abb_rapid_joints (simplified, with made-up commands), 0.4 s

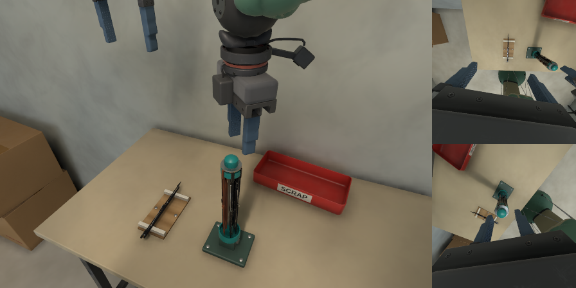R joints 151 12 -133 111 -33 61 93, 606 45 1073, 0 0 -100, -57 -82 0, 46. L joints 146 54 -118 110 125 -98 50, 617 305 1196, 0 0 -100, 0 -100 0, 110. Torso joints 489. Camera 295 -122 1322, 65 46 -60, 57 -82 -2
T_ROB_R: MoveAbsJ [151.5,12.4,-132.8,111.1,-33.3,61.1,93.2], v10, fine, tool0;
T_ROB_R: g_MoveTo 45.9;
T_ROB_L: MoveAbsJ [146.0,54.1,-118.0,110.0,125.1,-98.2,50.5], v10, fine, tool0;
T_ROB_L: g_MoveTo 110.0;
Set_torso [488.6];

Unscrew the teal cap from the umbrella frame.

T_ROB_R: MoveAbsJ [148.8,12.1,-130.7,112.0,-36.3,59.9,112.3], v80, fine, tool0;
